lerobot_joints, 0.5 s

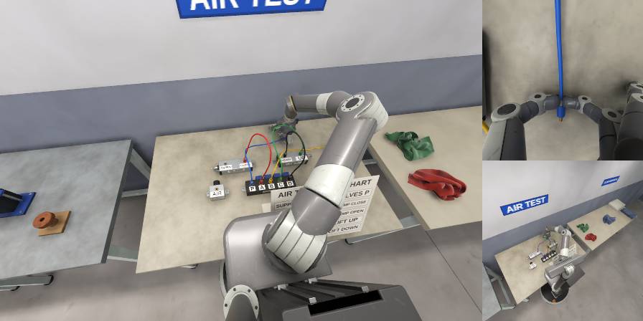R joints 48 68 43 81 -69 60 -17, 661 -225 4, 2 0 -100, 98 20 2, 2, tips 0 -16 157, 30 117 164, 0 9 159, -30 116 164. Torso joints 843. Base. Camera 9 145 848, 54 -9 -84, -16 -99 0
{"j1.pos": 47.7, "j2.pos": 67.6, "j3.pos": 43.2, "j4.pos": 80.9, "j5.pos": -69.0, "j6.pos": 60.5, "j7.pos": -17.5, "grip.pos": 1, "thumb_x.pos": 0.0, "thumb_y.pos": -15.7, "thumb_z.pos": 156.9, "index_x.pos": 30.3, "index_y.pos": 116.5, "index_z.pos": 163.7, "middle_x.pos": 0.0, "middle_y.pos": 9.2, "middle_z.pos": 158.9, "ring_x.pos": -30.3, "ring_y.pos": 115.9, "ring_z.pos": 164.5, "t1.pos": 842.5, "forward.pos": 0.0, "left.pos": 0.0, "turn_left.pos": 0.0}

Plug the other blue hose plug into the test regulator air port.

{"j1.pos": 48.3, "j2.pos": 66.1, "j3.pos": 44.5, "j4.pos": 81.3, "j5.pos": -69.2, "j6.pos": 63.6, "j7.pos": -18.7, "grip.pos": 0, "thumb_x.pos": 0.0, "thumb_y.pos": -2.4, "thumb_z.pos": 150.1, "index_x.pos": 30.3, "index_y.pos": 101.6, "index_z.pos": 173.6, "middle_x.pos": 0.0, "middle_y.pos": -10.7, "middle_z.pos": 147.3, "ring_x.pos": -30.3, "ring_y.pos": 108.4, "ring_z.pos": 169.6, "t1.pos": 843.0, "forward.pos": -0.1, "left.pos": 0.0, "turn_left.pos": 0.0}
